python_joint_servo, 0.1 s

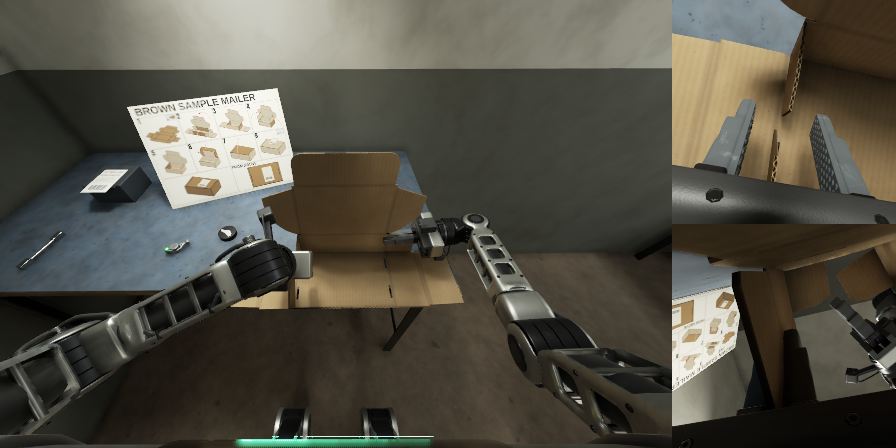R joints 26 17 -6 56 98 -94 82, 472 -134 59, -1 99 -17, -100 -1 2, 2. L joints 27 30 -59 129 9 -100 64, 381 98 88, 54 0 -84, 0 -100 0, 44. Torso joints 448. Base. Head 0 49. Camera 118 0 518, 66 0 -75, 0 -100 0
right.servo_j([0.459, 0.303, -0.110, 0.974, 1.711, -1.639, 1.433])
right.gripper.move(0.002)
left.servo_j([0.464, 0.518, -1.021, 2.257, 0.165, -1.754, 1.124])
left.gripper.move(0.044)
torso.move(0.448)
base.move(0.000, 0.000, 0.000)
head.move(-0.001, 0.849)

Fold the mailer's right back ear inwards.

right.servo_j([0.457, 0.302, -0.109, 0.970, 1.710, -1.637, 1.431])
right.gripper.move(0.000)
left.servo_j([0.424, 0.530, -1.046, 2.212, 0.120, -1.677, 1.134])
head.move(0.001, 0.849)
